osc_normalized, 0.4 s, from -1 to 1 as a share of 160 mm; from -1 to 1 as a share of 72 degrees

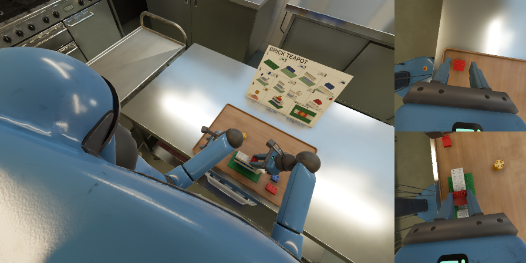R 453 -16 957, -2 58 -81, 100 3 0, 31. L 417 219 914, 1 53 -85, 100 -1 0, 46. Base. Camera 84 37 1696, 41 28 -87, 57 -82 0

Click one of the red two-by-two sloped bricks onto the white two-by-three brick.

[0.001, -0.005, -0.059, -0.009, 0.001, 0.001, 1.00, 0.000, 0.000, 0.000, 0.000, 0.000, 0.000, 0.03, 0.000, 0.000, 0.000]
